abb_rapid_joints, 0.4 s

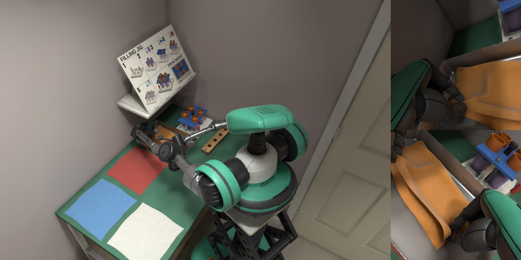R joints 80 1 -94 75 37 -98 127, 542 55 28, 14 7 -99, 66 -75 4, 0, tips 9 41 124, 17 51 125, 6 45 63, -10 43 56, -22 42 51. L joints 80 3 -45 5 96 -53 -66, 720 99 36, 6 -27 -96, -68 69 -23, 0, tips 15 -38 125, 18 -53 126, 6 -45 63, -11 -43 56, -22 -42 51. Torso joints 241. Base. Camera -395 659 1273, 56 -44 -70, -61 -79 1
T_ROB_R: MoveAbsJ [80.2,0.9,-94.2,74.7,37.4,-98.0,127.1], vmax, fine, tool0;
T_ROB_R: g_MoveTo 0.0;
T_ROB_R: Set_thumb [9.2,41.2,124.3];
T_ROB_R: Set_index [17.0,50.7,125.4];
T_ROB_R: Set_middle [6.4,44.7,62.8];
T_ROB_R: Set_ring [-10.0,43.2,55.8];
T_ROB_R: Set_little [-21.8,41.6,51.1];
T_ROB_L: MoveAbsJ [80.3,3.1,-44.8,5.4,95.6,-53.1,-65.9], vmax, fine, tool0;
T_ROB_L: g_MoveTo 0.0;
T_ROB_L: Set_thumb [15.2,-37.7,125.1];
T_ROB_L: Set_index [18.3,-52.7,126.2];
T_ROB_L: Set_middle [6.2,-44.9,62.6];
T_ROB_L: Set_ring [-10.5,-42.8,55.5];
T_ROB_L: Set_little [-22.0,-41.7,50.7];
Set_torso [240.9];
Set_base [0.0,0.0,0.0];

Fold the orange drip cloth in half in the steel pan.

T_ROB_R: MoveAbsJ [80.4,0.8,-93.9,74.8,37.5,-98.3,126.9], vmax, fine, tool0;
T_ROB_R: g_MoveTo 16.7;
T_ROB_R: Set_thumb [15.8,24.0,124.5];
T_ROB_R: Set_index [14.7,70.3,125.7];
T_ROB_R: Set_middle [6.4,44.0,71.3];
T_ROB_R: Set_ring [-9.9,40.3,65.6];
T_ROB_R: Set_little [-21.1,38.7,59.3];
T_ROB_L: MoveAbsJ [81.6,1.9,-43.6,2.0,96.6,-53.2,-68.8], vmax, fine, tool0;
T_ROB_L: g_MoveTo 16.4;
T_ROB_L: Set_thumb [14.7,-23.7,124.4];
T_ROB_L: Set_index [14.9,-70.4,124.9];
T_ROB_L: Set_middle [6.2,-42.9,73.5];
T_ROB_L: Set_ring [-10.5,-40.5,64.9];
T_ROB_L: Set_little [-21.0,-39.5,59.4];
Set_base [0.0,0.1,0.0];
